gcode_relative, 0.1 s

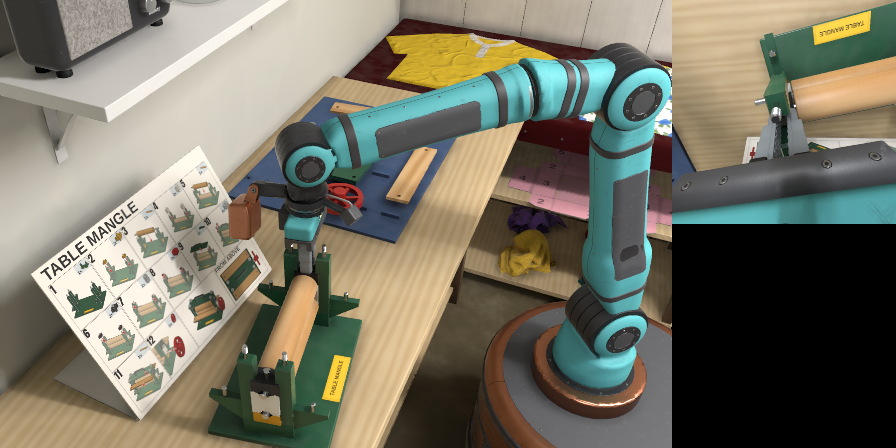R 633 372 156, -1 0 -100, -12 99 1, 10. Base. Camera 299 1205 934, 25 -75 -61, -94 -33 1

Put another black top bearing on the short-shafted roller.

G91 G1 X0.0 Y0.0 Z0.0 A0.0 B0.0 C0.0 S23.9
